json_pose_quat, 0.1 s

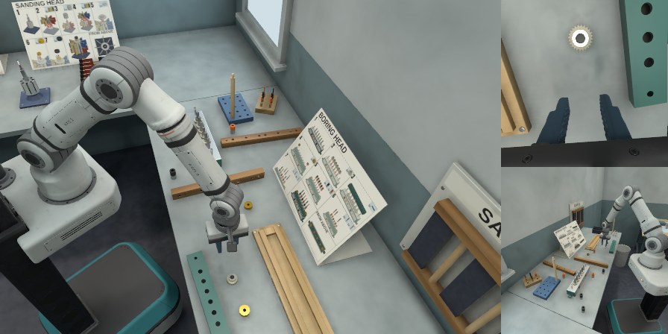R 284 -455 75, 0 0 -100, -86 51 0, 35. Base. Camera -95 -858 1019, 51 45 -73, 69 -72 4
{"arm": {"position": [0.284, -0.455, 0.075], "rotation": [0.001, -0.497, 0.868, 0.003], "gripper": 0.035}, "base": [0.000, 0.000, 0.000]}

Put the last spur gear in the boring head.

{"arm": {"position": [0.258, -0.497, 0.064], "rotation": [-0.002, -0.496, 0.868, 0.001]}}
